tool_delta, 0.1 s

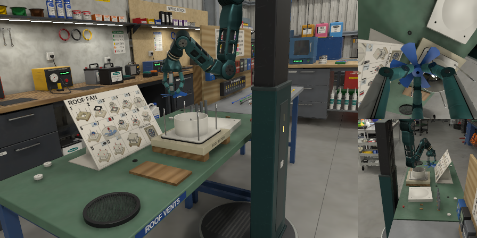R -37 196 1249, 0 100 1, 79 0 -61, 19, tips 0 -17 151, 16 9 151, -16 9 151. Base. Camera 1233, -2 26 97, 100 6 0

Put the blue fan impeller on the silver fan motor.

R483531499500500484485t500515492i481489489m518489489 B500500500
